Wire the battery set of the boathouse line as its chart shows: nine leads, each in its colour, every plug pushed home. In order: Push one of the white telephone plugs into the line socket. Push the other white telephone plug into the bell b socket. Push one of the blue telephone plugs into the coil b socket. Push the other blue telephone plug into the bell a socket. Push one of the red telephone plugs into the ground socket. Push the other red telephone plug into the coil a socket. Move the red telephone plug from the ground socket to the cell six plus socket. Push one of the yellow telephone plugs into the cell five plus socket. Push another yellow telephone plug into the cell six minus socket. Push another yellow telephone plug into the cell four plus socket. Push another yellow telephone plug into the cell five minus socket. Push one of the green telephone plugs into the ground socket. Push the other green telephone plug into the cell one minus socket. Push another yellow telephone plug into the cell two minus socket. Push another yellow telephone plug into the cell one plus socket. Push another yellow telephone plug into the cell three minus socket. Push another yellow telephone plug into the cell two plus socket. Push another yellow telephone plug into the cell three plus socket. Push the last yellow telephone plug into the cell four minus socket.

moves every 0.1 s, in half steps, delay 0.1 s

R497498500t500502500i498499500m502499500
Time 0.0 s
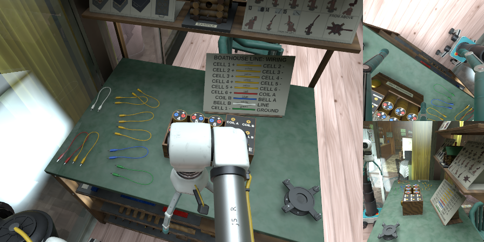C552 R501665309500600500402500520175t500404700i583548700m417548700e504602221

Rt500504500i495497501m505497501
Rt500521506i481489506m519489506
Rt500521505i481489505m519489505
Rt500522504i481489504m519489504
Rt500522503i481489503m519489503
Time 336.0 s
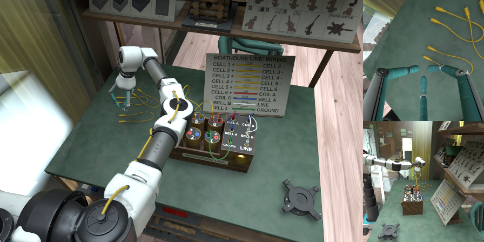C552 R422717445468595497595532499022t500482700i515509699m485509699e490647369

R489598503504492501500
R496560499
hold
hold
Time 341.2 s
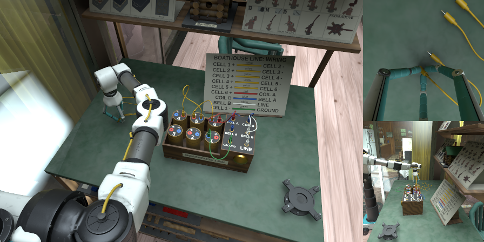C552 R413740446501600507598498521009t500487699i510504700m491505700e472650373

R470500494515474424500
R471502496512476427500
R479504497507484447500i488496496m512495496
R487506496506490470500
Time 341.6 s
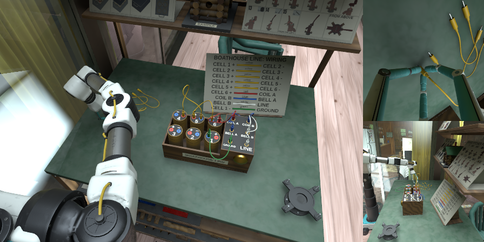C552 R411739446539590518584457534010t500487699i510504700m491505700e448645374

R490508493
R487508491
R481506488500500500500
R477506487
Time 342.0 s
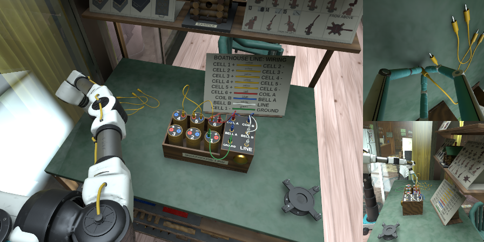C552 R410740445546586521579449535009t500489699i510505700m491507700e438646372

R477506487t500503499
R477504487m512494496
R483496489i489496496
R488486492499500504500
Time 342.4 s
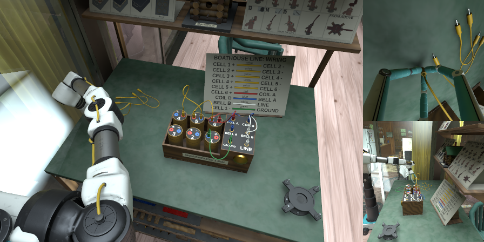C552 R407740444546586521579449535008t500489699i509504700m492506700e435647372

R498468496495500512500m511495496
R506454500491500522500i488496496
R511450502487500529500
R513458504486500530500
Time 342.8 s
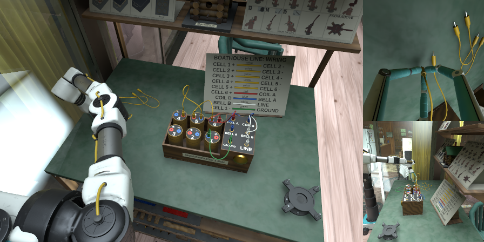C552 R406736443540590518582456536008t500488699i509504700m492506700e439644373

R509472502490500523500
hold
hold
R497498497499500501500
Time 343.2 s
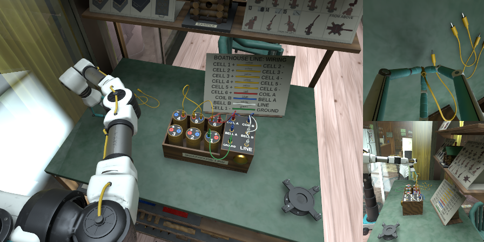C552 R407732444529595513587468539008t500488699i509504700m492506700e449641375

hold
hold
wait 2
R499488499501504501500
R499474501503508506500
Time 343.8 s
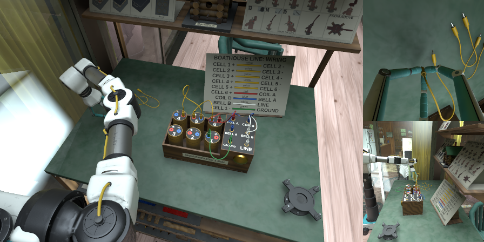C552 R406732444528595513587469539008t500488699i509504700m492506700e450641375

R500454506505514507500
R502438507506520511500
R502418510506528514500
R502402510508532518500
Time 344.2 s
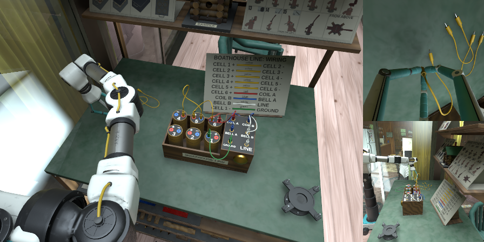C552 R406726445526596513590472532008t500488699i509504700m492506700e452638376

R503384514508540521500
R503370514510544525500
R509356511507552528500t500502499i488497496m512496495
R516350504507558528500
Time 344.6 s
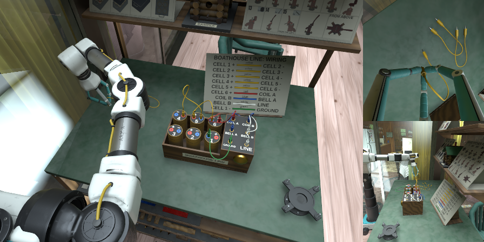C552 R406708447517598513598482511008t500488699i509504700m492506700e459629376

R528356490504562528500
R539370476503564527500
R551388459501566523500
R561404445498566520500
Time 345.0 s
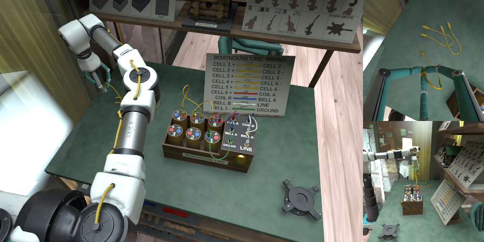C552 R410685447505599513597498477008t500488698i509504700m493506700e470619375

R572422427498566517500
R580438413495566514500
R593456395493566510500
R602472382492566509500
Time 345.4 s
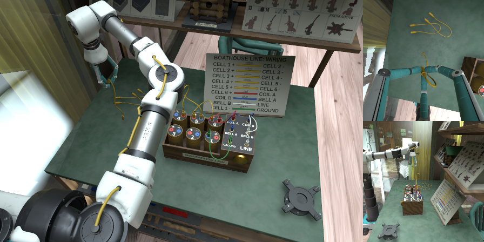C552 R421670436499599512581508442008t500488698i509504700m493506700e489614370

R609484372492564506500
R611494366490564505500
R613498362490564505500
R613498362490564502500t500502500
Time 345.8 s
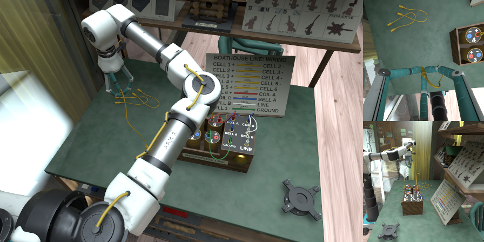C552 R439667416497599510554510416008t500488698i509504700m493506700e511615360

R613498362490564502500
R613498365490564502500
R610502368490564502500e602510374
R607508370492562500500e593508365
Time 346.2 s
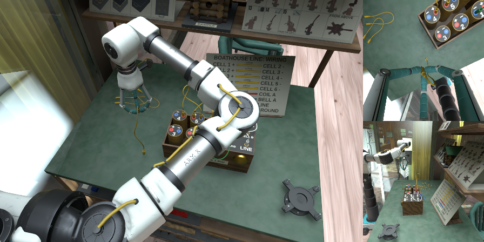C552 R458666393498600507520507402008t500488699i509504700m493506700e531617342

R599510379490556499500
R590512390491552498500
R576512404493544499500
R566512416494538500500
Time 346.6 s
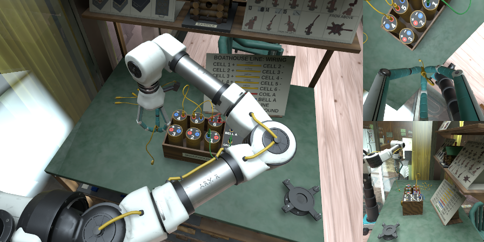C552 R476668373499600503486503401008t500488699i509504700m493506700e546618321

R554510432496532499500
R543510444496526499500
R531512458496520499500
R521514471496514499500
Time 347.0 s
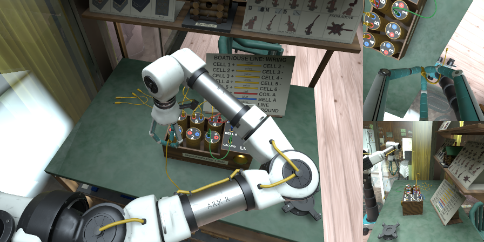C552 R487670360500600501466501406008t500488699i509504700m493506700e552621305

R511530483
R504550496i487498496
R505568510
R510576522
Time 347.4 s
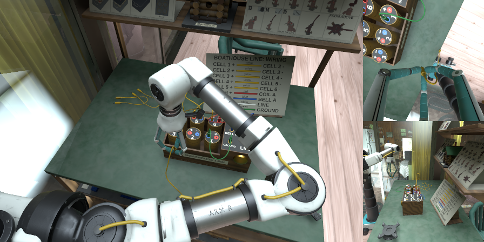C552 R490675357500600500460500408008t500488699i509504700m493506700e553623300

R517578535
R522578547
R531568564497500503500
R539556579493500505500e496514526
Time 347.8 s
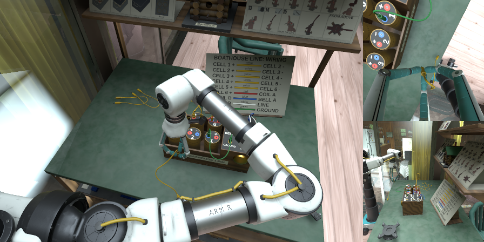C552 R493688362500600499460499408008t500488699i509504700m493506700e553627300

R550534594486500509500e489510544
R554518604482500511500e482506565
R558506612478500512500e475506578
R556504611479500511500
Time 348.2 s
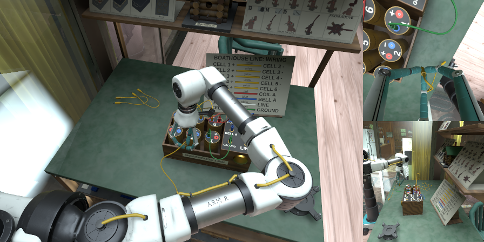C552 R500695376495600492461491409008t500488699i509504700m493506700e551629308

R551504601485500508500
R542508582493500505500
R526506551
hold
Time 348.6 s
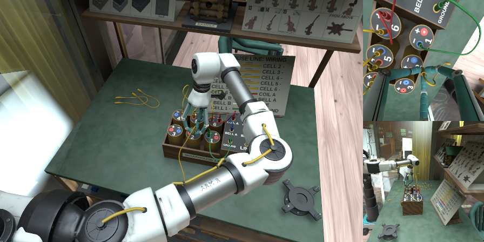C552 R509696393489598481462478410008t500488699i509504700m493506700e545630322

R500498506501500499500
hold
R496498499501500499500
Ri488497495
